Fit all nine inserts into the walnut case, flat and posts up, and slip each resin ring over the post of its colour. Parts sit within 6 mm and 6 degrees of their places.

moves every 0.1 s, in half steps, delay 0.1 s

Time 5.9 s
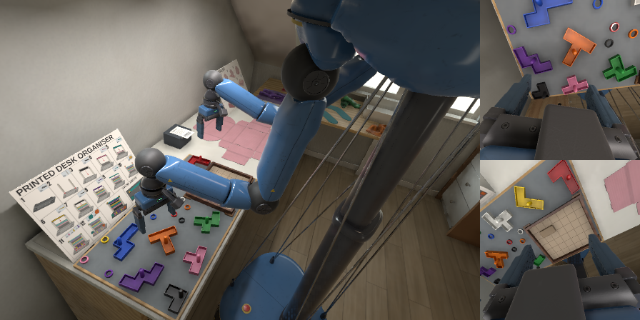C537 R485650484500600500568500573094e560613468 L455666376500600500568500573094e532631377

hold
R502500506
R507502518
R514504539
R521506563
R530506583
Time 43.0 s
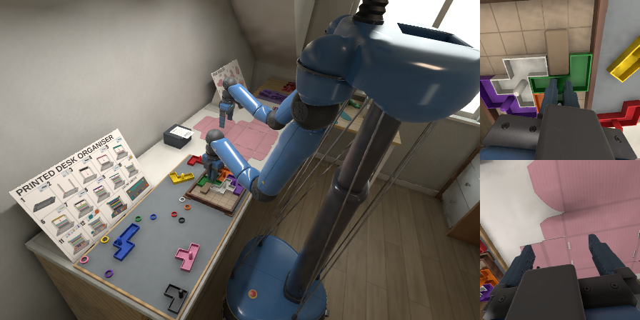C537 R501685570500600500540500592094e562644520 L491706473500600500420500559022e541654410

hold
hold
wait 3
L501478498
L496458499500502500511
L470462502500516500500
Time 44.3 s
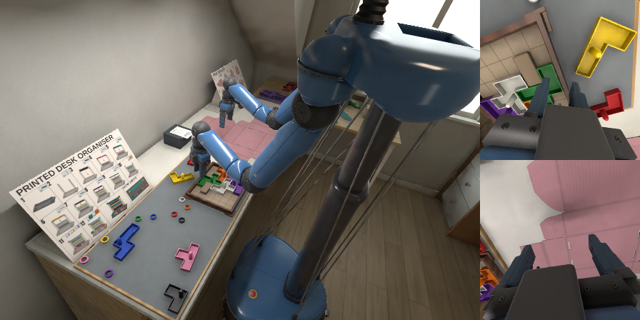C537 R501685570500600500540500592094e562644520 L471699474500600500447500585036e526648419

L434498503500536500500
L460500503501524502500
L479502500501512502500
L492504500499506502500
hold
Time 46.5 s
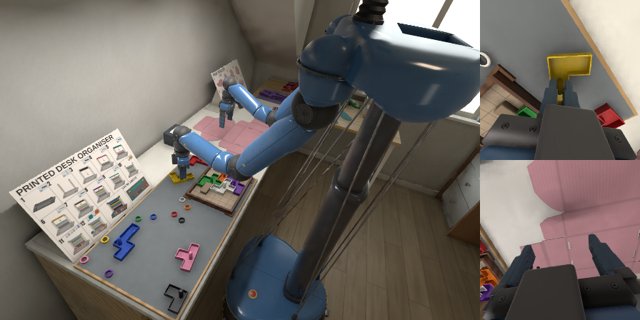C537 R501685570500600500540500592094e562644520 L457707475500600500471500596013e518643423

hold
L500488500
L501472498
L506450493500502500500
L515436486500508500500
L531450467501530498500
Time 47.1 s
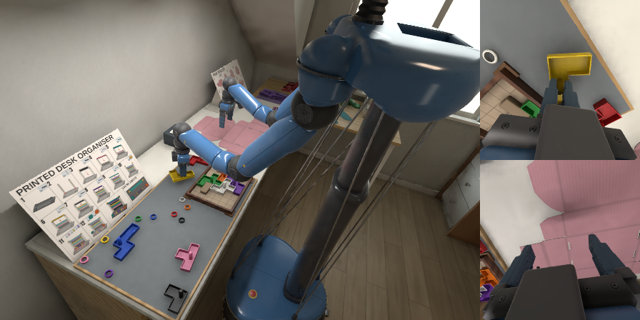C537 R501685570500600500540500592094e562644520 L458700474499600500472500596013e520645422

L546474449501552498500
L554492443500562500500
L557498442498564499500
L556500439498564499500
L554502443500564500500
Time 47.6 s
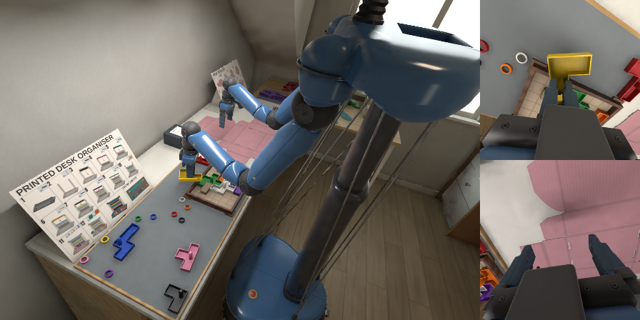C537 R501685570500600500540500592094e562644520 L471694460500600500523500597013e534652409

L548508452500558500500
L539514460498546499500
L523520473498526499500
L510522488
L503516497
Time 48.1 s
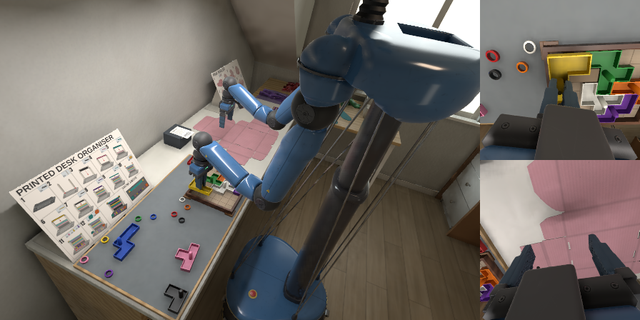C537 R502685570500600500540500592094e562644520 L481698449500600500559500580013e543655401

L500510500
hold
hold
hold
L500504500
L500512500
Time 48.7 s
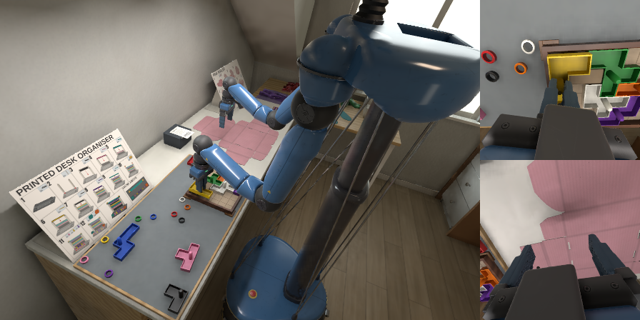C537 R501685570500600500540500592094e562644520 L481700449500600500559500581013e544655401

L500516500
L502518501
L502520501
L500520500500500500512
L501514498
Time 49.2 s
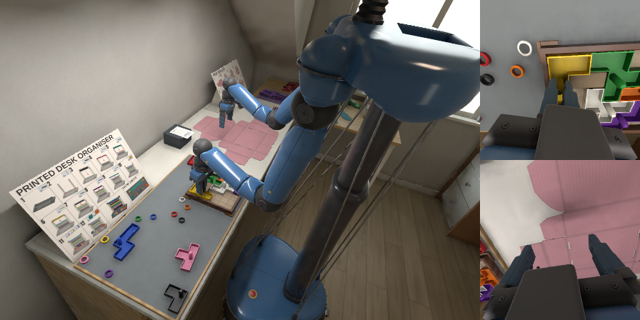C537 R501685570500600500540500592094e562644520 L481705449500600500559500581013e544655400

L500506500
L500502500
hold
hold
hold
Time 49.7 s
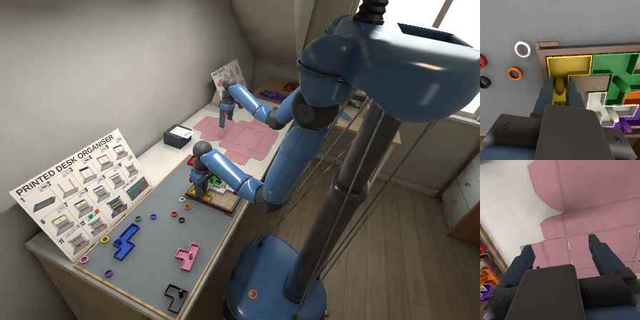C537 R501685570500600500540500592094e562644520 L481706449500600500559500581025e544655400

hold
L500478500
L497458497500500500511
L479462479
L460478459
L442490441500498500500
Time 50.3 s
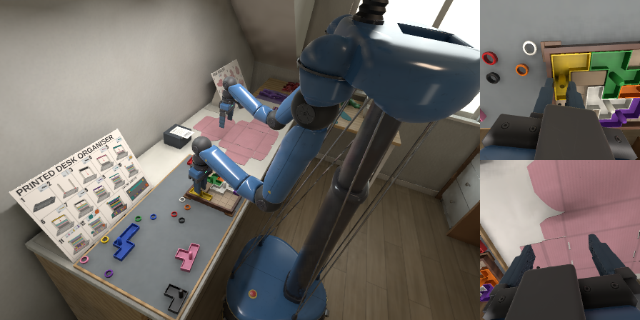C537 R502685570500600500540500592094e562644520 L478700446500600500559500581025e542655401

L429498429
L425500423
L425500423499498502500
L425500423
L424500425500498500500
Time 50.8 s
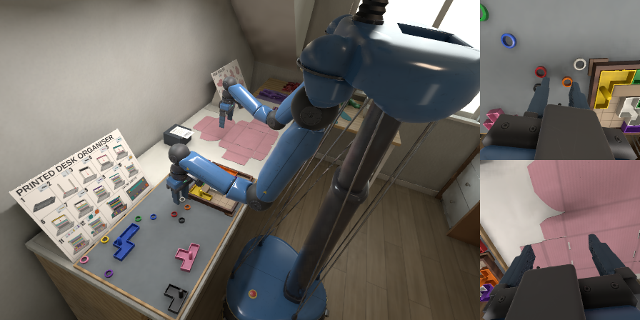C537 R501685570500600500540500592094e562644520 L459699426500600500558500582036e532653400

L426498426
L425498423498498501500
L425500423
L425500423499498502500
L425498423
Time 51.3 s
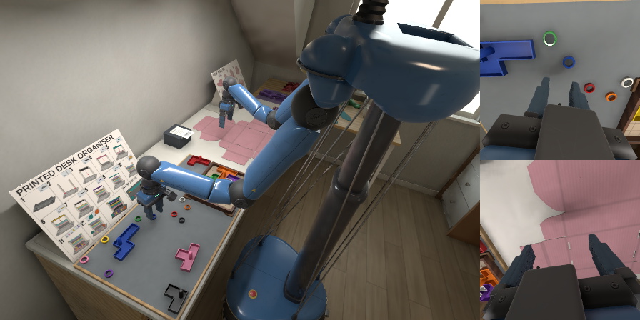C537 R501685570500600500540500592094e562644520 L438699405500600500556500583036e515648396

L426498426500498500500
L433498432
L442498441
L458500458499498502500
L474500474
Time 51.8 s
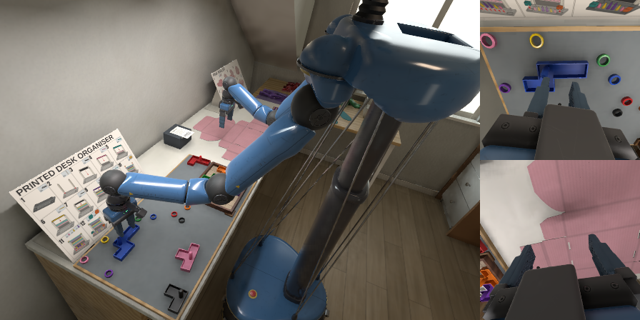C537 R501685570500600500540500592094e562644520 L420699387501600501555499583036e499638390

L488502486
L493502494
hold
hold
L500500500
hold
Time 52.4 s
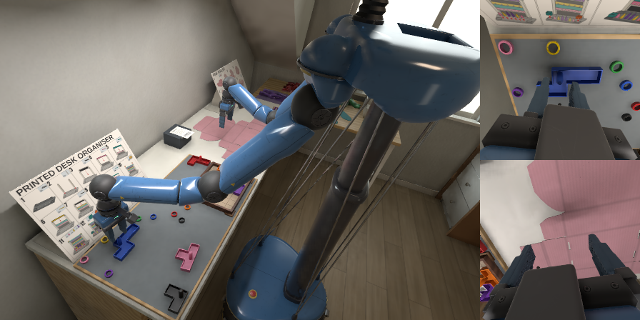C537 R501685570500600500540500592094e562644520 L417700384500600500555500584036e497636389

L500502500
L502510501
L502520501
L502528499
L502530499500500500464
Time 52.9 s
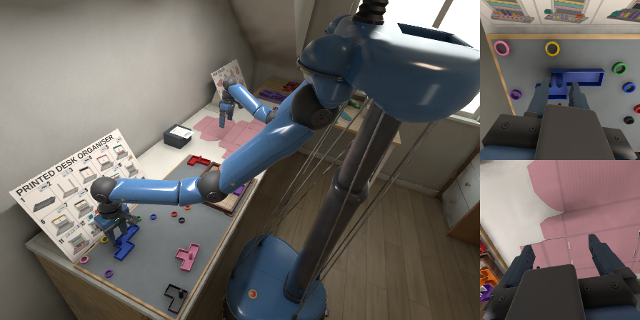C537 R501685570500600500540500592094e562644520 L417704384500600500555500584036e497636389

L500524500
L500512500
L500504500
hold
hold
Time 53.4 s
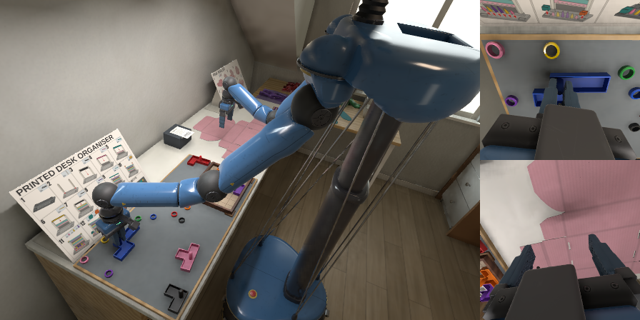C537 R501685570500600500540500592094e562644520 L417708384500600500555500584013e496635389

hold
hold
L500486500
L502468501
L512446508500496500500
L526434518500490500500
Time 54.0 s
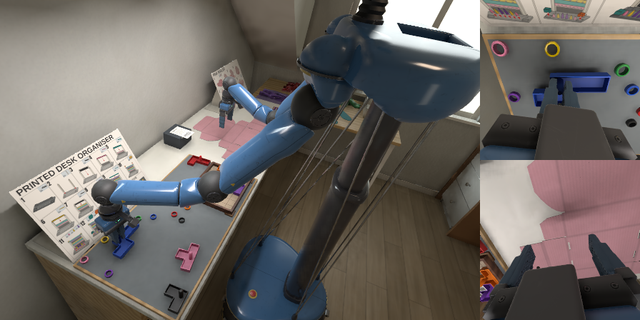C537 R501685570500600500540500592094e562644520 L418701385500600500554500584013e498637389

L554452537500476500500
L580480553501462498500
L592496563501456498500
L591500565501454498500
L592502563501454498500
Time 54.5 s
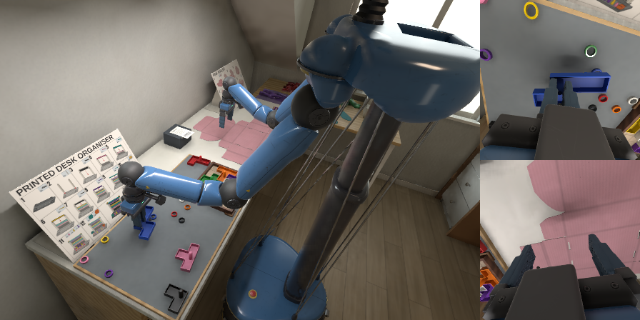C537 R501685570500600500540500592094e562644520 L438694399499600500523500597013e517649395

L592502563501454498500
L592502563501454498500
L592500563501454498500
L592500563501454498500
L592502563500454500500
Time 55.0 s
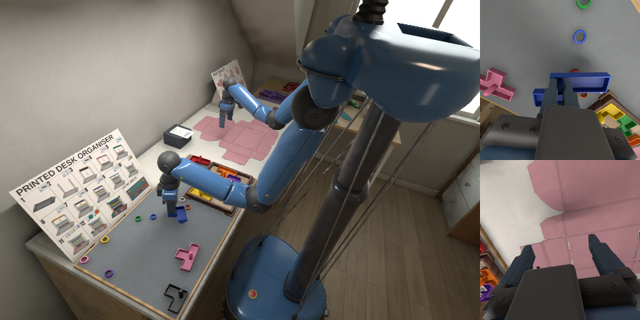C537 R501685570500600500540500592094e562644520 L463694416500600500480500598013e538655397

L592502563500454500500
L592500563502454499500
L592500563502454499500
L592502563501454498500
L591502565501454498500
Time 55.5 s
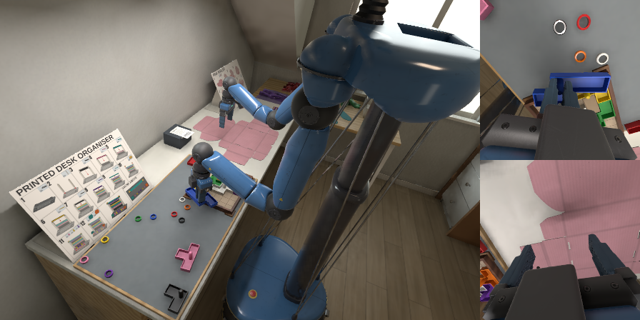C537 R501685570500600500540500592094e562644520 L488694433500600499441500581013e554656393

L590502562502454499500
L583506556502458499500
L569510548501464498500
L543518532501478498500
L521526515
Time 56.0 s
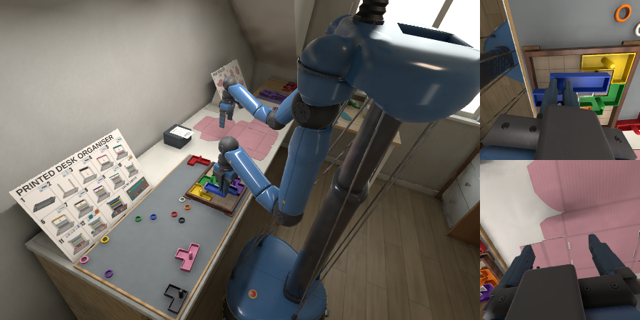C537 R502685570500600500540500592094e562644520 L507697446500600500418500557013e558656388

L507522504500498500500
L502512501
hold
hold
hold
L500504500
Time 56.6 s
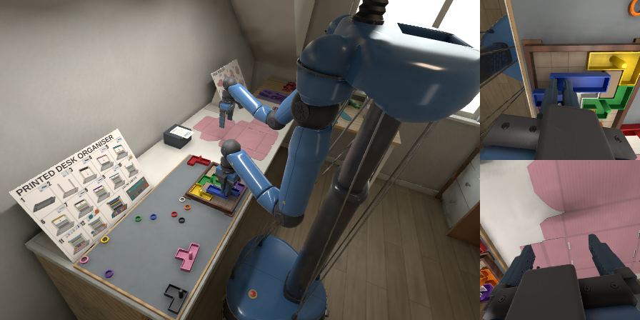C537 R501685570500600500540500592094e562644520 L508700447500600500417500556013e559656387

L500510500
L500516500
L500518500
L500520500
L500520500501500502512
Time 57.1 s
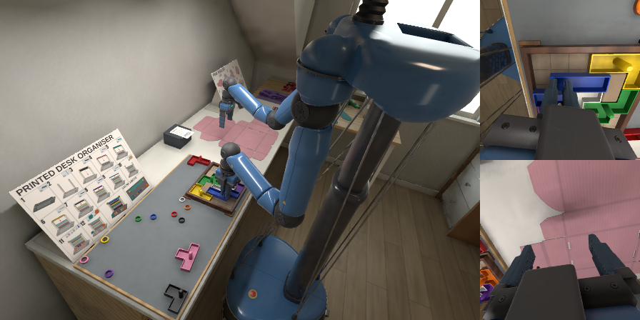C537 R501685570500600500540500592094e562644520 L508704447500600500417500556013e559656386

L500514500
L500506500500500500500
hold
hold
hold
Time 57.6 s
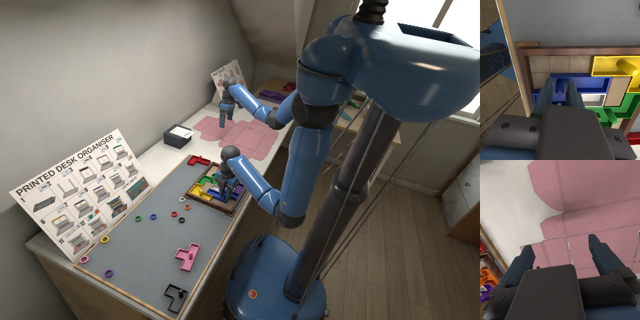C537 R501685570500600500540500592094e562644520 L508706447500600500417500556025e560656386

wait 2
L502478501
L499458496500500500511
L491462474
L480478448
L473490423
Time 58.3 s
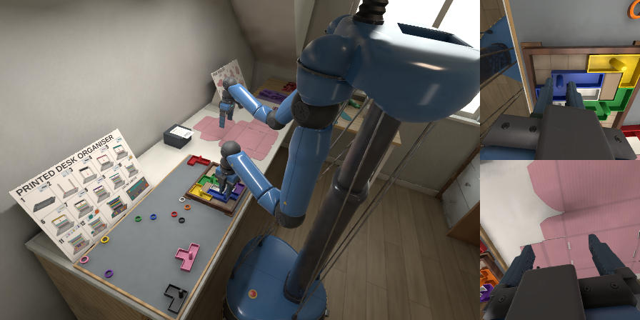C537 R501685570500600500540500592094e562644520 L507700443500600500417500556026e561655385

L467498407
L465500402
L465500402
L463500401498498499500
L463500401
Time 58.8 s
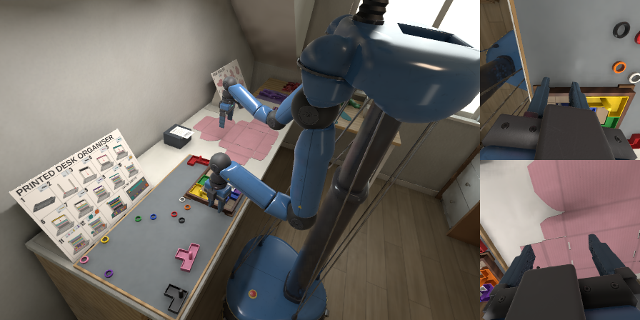C537 R501685570500600500540500592094e562644520 L497699418500600501417500556036e570654387

L463500401
L463502401
L463502401
L463500401
L466500411
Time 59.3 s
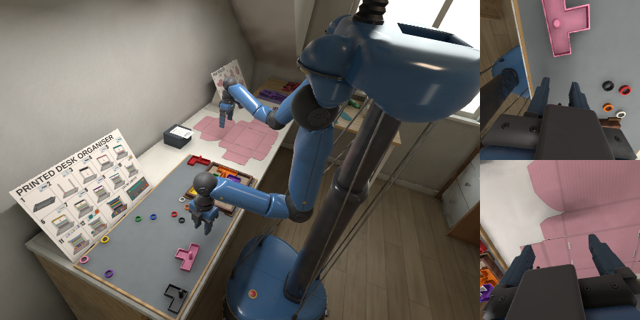C537 R501685570500600500540500592094e562644520 L487699391500600501417500555036e564655394

L470500424
L479500446
L487502465
L493504481
L496504493
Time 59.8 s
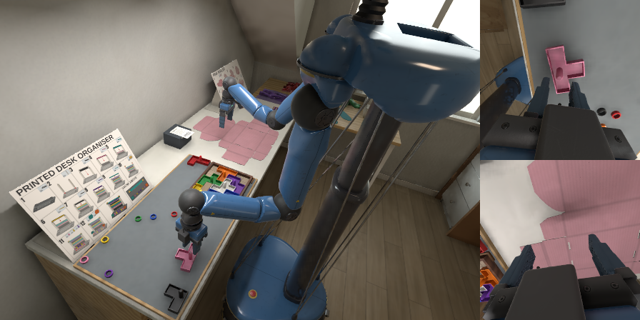C537 R501685570500600500540500592094e562644520 L481699375500600500417500555036e557656394

L499502498
hold
hold
hold
L502510501
L502520501
